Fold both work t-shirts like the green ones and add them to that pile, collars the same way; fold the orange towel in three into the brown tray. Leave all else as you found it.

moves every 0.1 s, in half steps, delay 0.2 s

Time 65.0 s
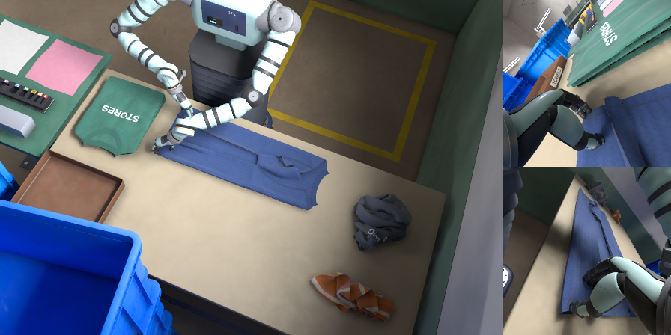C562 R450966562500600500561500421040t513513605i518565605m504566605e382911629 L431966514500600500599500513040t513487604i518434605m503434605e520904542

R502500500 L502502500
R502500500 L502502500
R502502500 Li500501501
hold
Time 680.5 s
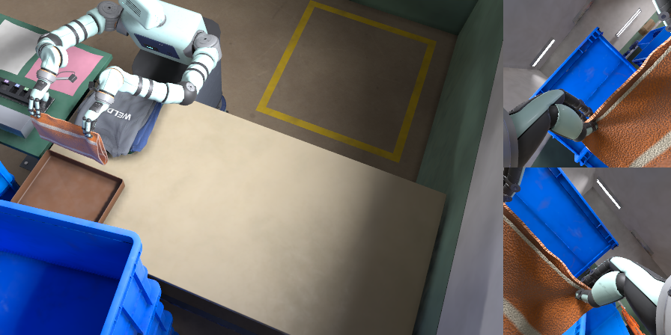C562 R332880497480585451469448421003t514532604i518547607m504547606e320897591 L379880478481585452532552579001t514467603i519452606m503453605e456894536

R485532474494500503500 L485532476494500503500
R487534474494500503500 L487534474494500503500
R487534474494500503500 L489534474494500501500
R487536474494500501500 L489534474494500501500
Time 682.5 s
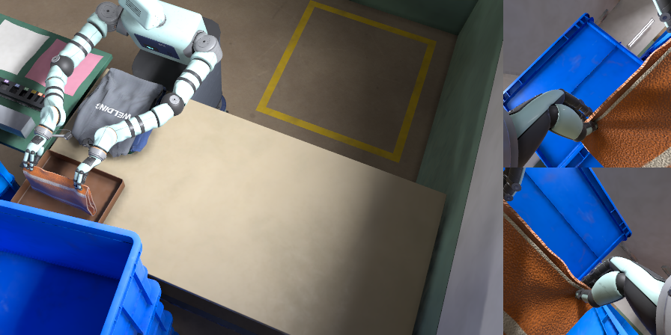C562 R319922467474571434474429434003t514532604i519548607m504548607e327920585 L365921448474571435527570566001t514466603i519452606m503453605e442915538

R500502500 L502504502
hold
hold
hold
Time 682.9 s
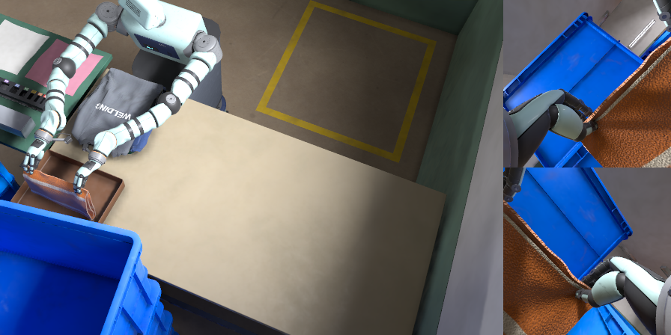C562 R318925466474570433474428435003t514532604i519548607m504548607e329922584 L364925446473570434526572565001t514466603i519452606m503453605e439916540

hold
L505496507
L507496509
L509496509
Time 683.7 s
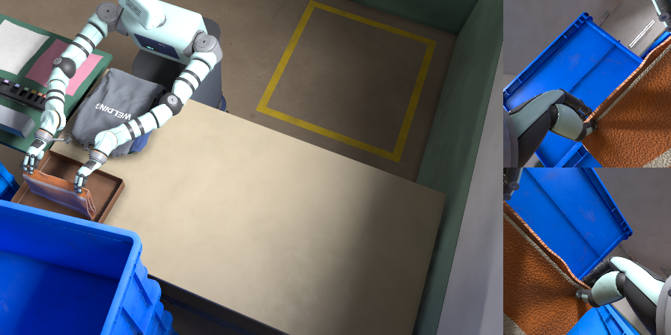C562 R318924466474570433474428435003t514532604i519548607m504548607e329922584 L365925447473570434526572565001t514466603i519452606m503453605e441916539

hold
hold
hold
hold
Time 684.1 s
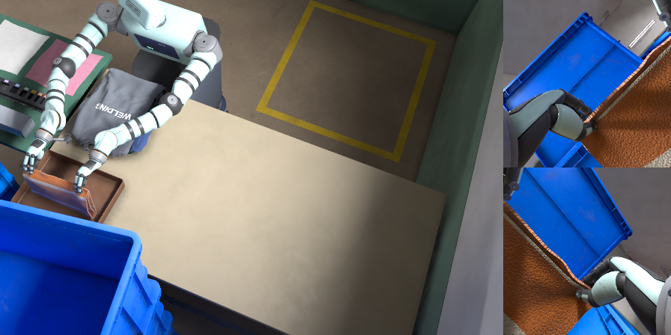C562 R318924466474570433474428435003t514532604i519548607m504548607e329922584 L365924447473570434526572565001t514466603i519452606m503453605e441916539

hold
hold
hold
hold
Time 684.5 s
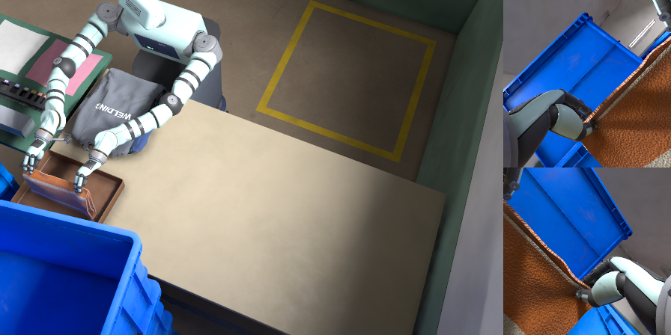C562 R318924466474570433474428435003t514532604i519548607m504548607e329922584 L365924447473570434526572565001t514466603i519452606m503453605e441916539

R503500508 L505502509
R505506511502500500500e496500500 L506506513502500500500
R506512515504502500500 L508512517504500499500e513508492
R508516519504500499500 L510518519504500499500e515508492
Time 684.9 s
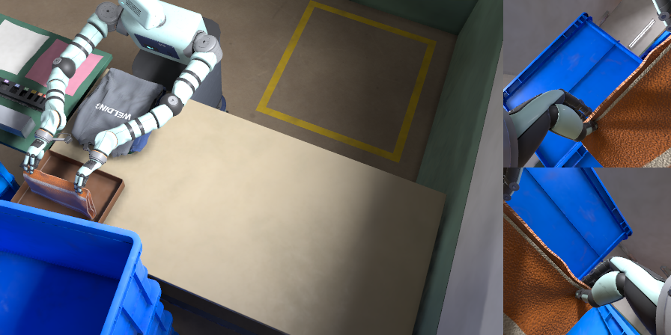C562 R318925466474570434474428435003t514532604i519548607m504548607e328922584 L365925447473570434526571565001t514466603i519452606m503453605e441917539

R509518523506500497500 L511518524504500499500e517514494
R511522528506500497500 L513520528506500497500
R512524530508500497500 L514522530510500497500
R512522530511500495500 L515522528513500496500
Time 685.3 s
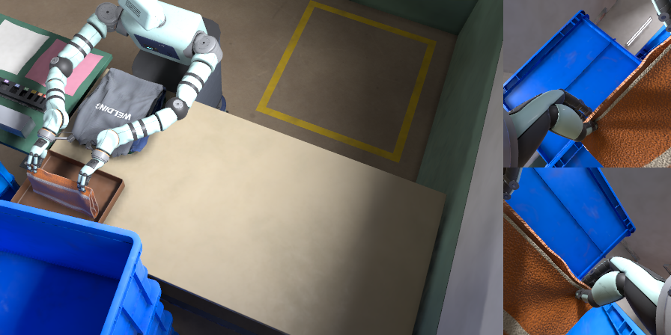C562 R319930470474573437473432432003t514532604i519548607m504548607e325924587 L366930451474573436527569567001t514466603i519452606m503453605e446919536

R514520530513500496500 L514522530513502496500
R514518532513500496500 L514518532511500495500
R514518532513500496500 L514518534511500495500
R514518532513500496500 L514518532513500494500
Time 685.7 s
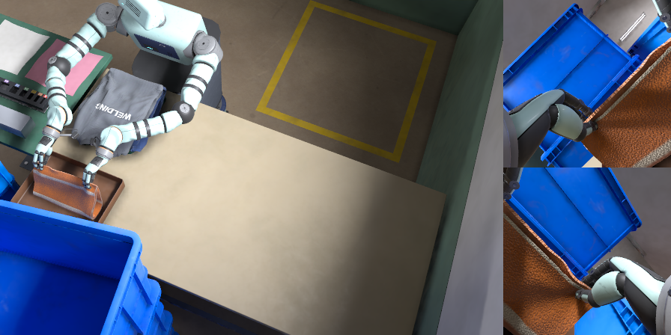C562 R322936477477579443470438427003t514532604i519547607m504548607e321928590 L369936458476579443530562573001t514466603i519452606m503453605e452923534

R512520530513500496500 L514522530513500494500
R511520528513500496500 L513522528513500496500m501510496
R511522526513500494500 L511524526515500496500
R511524524513500494500t503530485 L511524524515500494500
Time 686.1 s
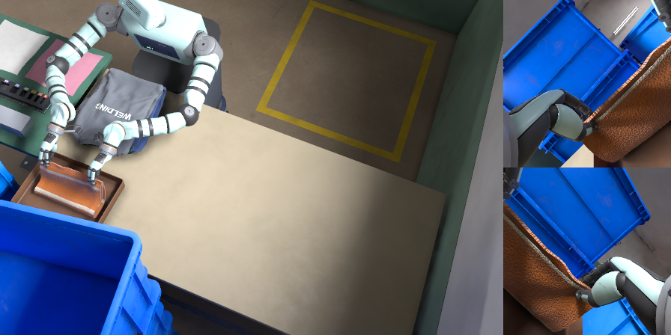C562 R325941483480585451468447422003t514532604i519547607m504547606e318930593 L372941464480584450532554578001t514467603i519452606m503453605e456926534

R509522521513500496500 L509520521513500494500i497521490
R508518517510500497500 L508518519509500495500t503475487
R504512515508500497500 L506514513506500497500
R505508511506500497500 L505508509506500499500t503474487
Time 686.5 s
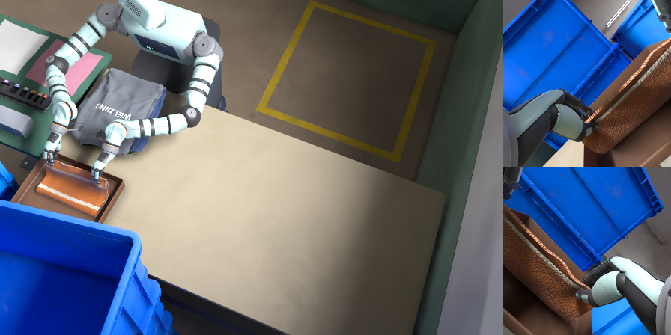C562 R327947488483590459466455417003t514531605i519547607m504547606e317932595 L374947469484590459534544583001t514467603i519453606m502454605e458929534

R503502506 L503502506i498521490
hold
Lm502510495
hold
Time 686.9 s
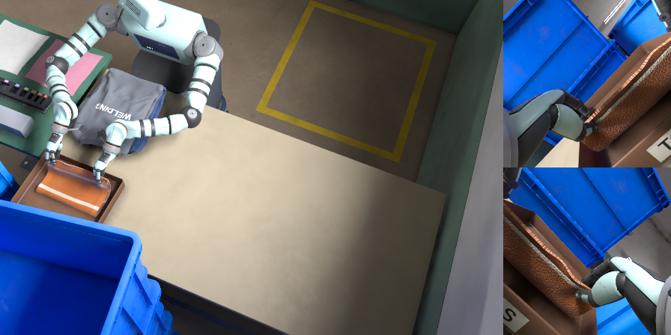C562 R327949490484591462466459415003t514531605i519547607m504547606e316933595 L374949471484591462534541584001t513467603i518453606m502454605e459930534

hold
hold
L500496502
R502496500 L500496500
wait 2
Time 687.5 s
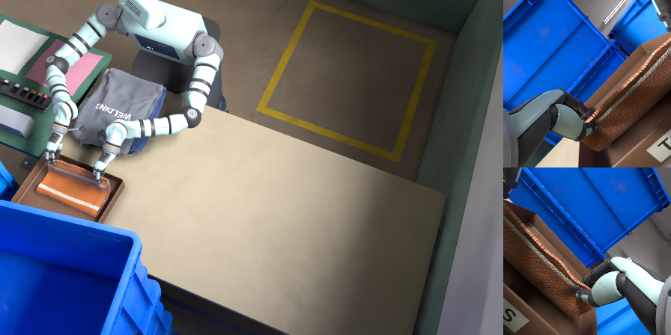C562 R327949490484591462466459415003t514531605i519547607m504547606e316933595 L374949471484591462534541584001t513467603i518453606m503454605e459930534

L502496502
hold
R500498502 L502498502
R500502500502500498500 L502500500502500498500e492492499
R500506498504500499500e505494493 L500504498504500499500
R499508496504500499500e507492491 L500508496504500499500
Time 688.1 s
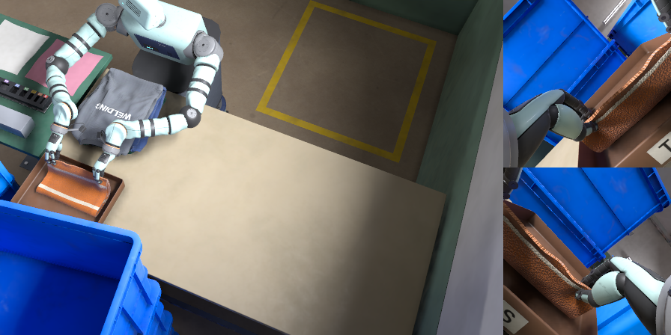C562 R327949489484591462466459415003t514531605i519547607m504547606e316933595 L374950470485591462534541585001t513467603i518453606m503454605e458930534

R499510496504500499500 L499512494506500497500
R499512494506500497500 L499512494506500497500
R497514494506500497500 L499514494506500497500
R497516494506500497500 L499516492506500497500
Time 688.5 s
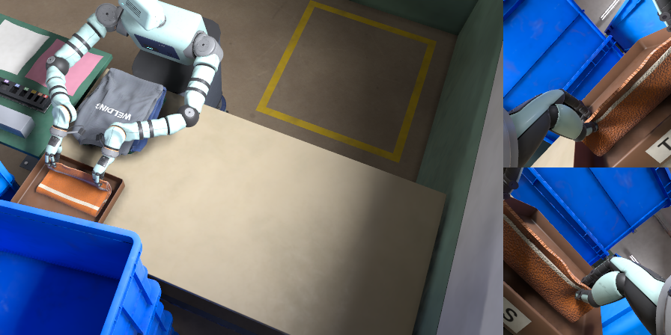C562 R327953487486593467465464414003t514531605i518546607m504547606e318932593 L373953468487593467535536586001t513467603i518453606m503454605e456928534

R497516494506500497500 L499514494506500497500
R499516494506500499500 L499514494506500499500i498521490
R499516494506500499500 L499516494506500499500
R497516494506500497500 L499516494506500497500
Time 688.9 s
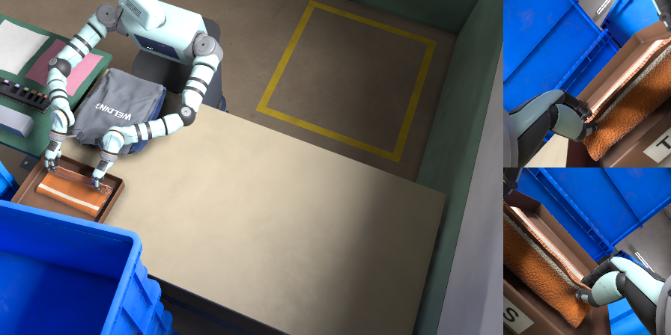C562 R326957486488595471464469412003t514531605i518546607m504547606e320932591 L373956467489595471536531588001t513468603i518453606m503454605e453928535

R497514494506500497500 L499516494506500497500
R499514494504500499500 L499516494504500499500
R499516494504500499500 L499514496504500499500
R497516496 L499512496
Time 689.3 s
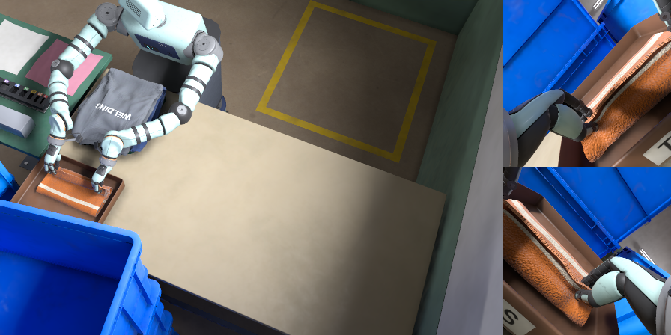C562 R325960484490596475464473411003t514531605i518546607m504546606e323931589 L372960465490596476536526589001t514468604i519453606m504454605e449928536

R496512500504500500500 L498510498502500498500
R496508501
hold
hold
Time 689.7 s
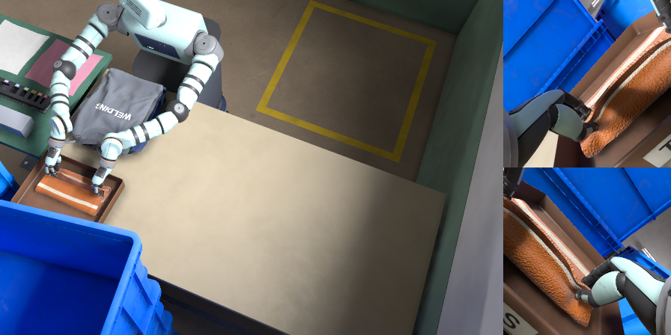C562 R326962483491597477464476410003t514531605i519546607m504546606e325931587 L372962464491597478537524590001t514468604i519453606m504454605e446927537

R492506501 L498504498
R490504499 L498502498500498502500
R491504495498500502500 L499502496498498502500
R491504493496500503500 L497504492496500501500
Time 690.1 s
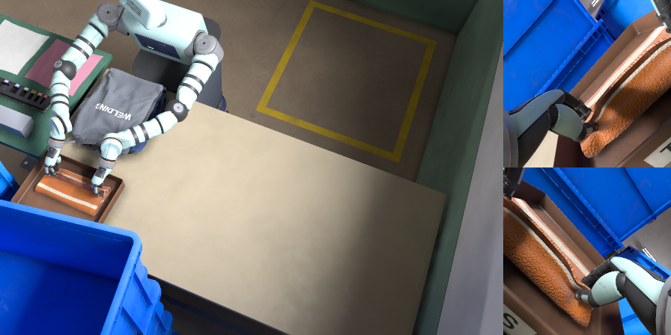C562 R325962483491597477464476410003t514531605i519546607m504546606e326931587 L371962464491597478536524590001t514468604i519453606m504454605e445927538

R491504493496500503500 L497502490494500501500
R493504491494500503500 L497502490494500503500
R493504489494500503500 L497504488494500503500
R491504489494502503500 L500504486494500501500
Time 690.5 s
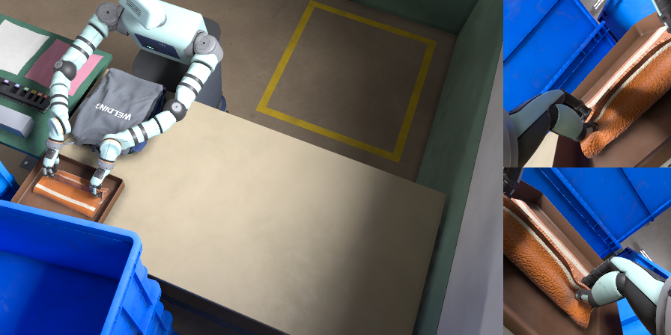C562 R323962481489596474464472411003t514531605i519546607m504546606e326931587 L370961462489596474536528589001t514468604i519453606m504454605e443927538

R493504489 L499504488494500501500
R495504491498500502500 L499504492
R496504498498500502500 L502504496
hold
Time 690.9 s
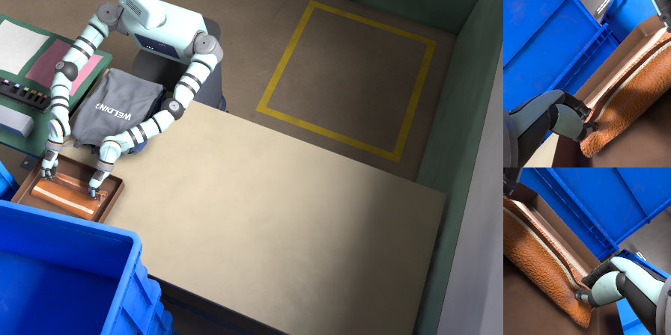C562 R322961478488595471464469412003t514531605i519546607m504546606e328931586 L369961459488595470536532588001t514467604i519453606m504454605e441926539

hold
hold
R498504498498500502500 L504504497498500502500
R497504496496500503500 L503504494494500501500
R497504494494500503500 L501502492492500503500
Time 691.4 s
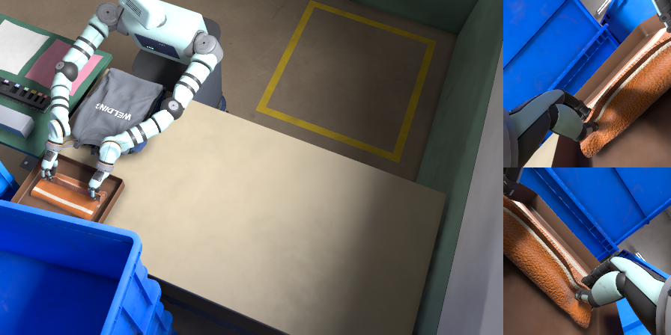C562 R322961478488595470464467412003t514531605i519546607m504546606e328931585 L369961459488595470535532588001t514467604i519453606m504454605e441926540

R495504491492500503500 L501502492491500505500
R495504491489500505500 L501504490489500505500i497522489
R495504491489500505500 L501502488490498503500t502473487
R493504489489500505500 L501502488490498503500
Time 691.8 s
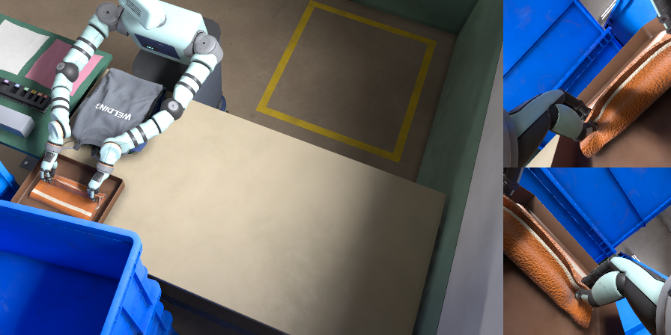C562 R322961475486592465465462414003t514531605i519546607m504547606e329931585 L368961457485592464535539585001t514467603i519453606m504454605e441927540

R493504489487500506500 L501502490487500504500
R495504491487500506500 L501502490487500504500
R495502491489500505500 L501502490489500505500
R495502493494500503500 L503502492492500503500
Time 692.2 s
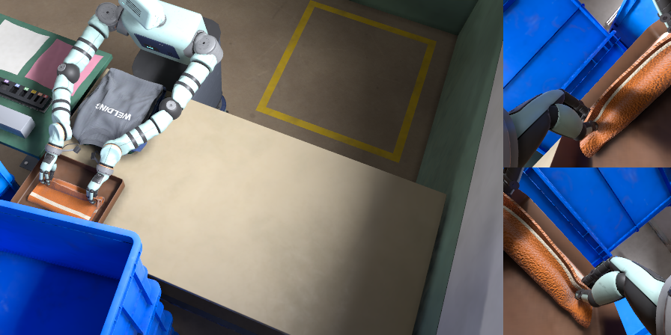C562 R321961473482588457467453418003t514531605i519547607m504547606e330933585 L367961454483588457533547582001t514467604i518452606m504454605e439927541

R497502496496500503500 L504502497494500501500
L504502500
hold
hold
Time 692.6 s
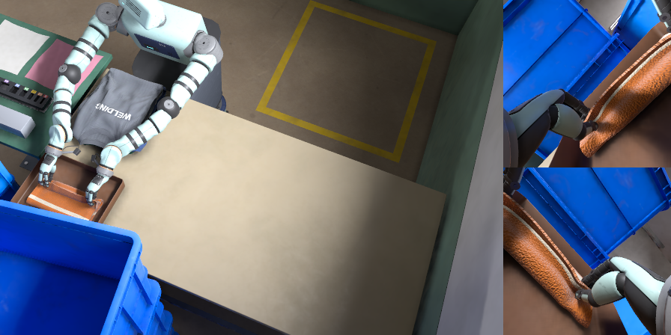C562 R320961471481586453468449420003t514532605i519547607m504547606e331933585 L367961452481586452532552579001t514466604i518452606m504454605e437928542

R500498502 L506494503
R500490504 L506488503
R499482506500502500500 L507482507502498500500
R501476508500502498500 L509476511
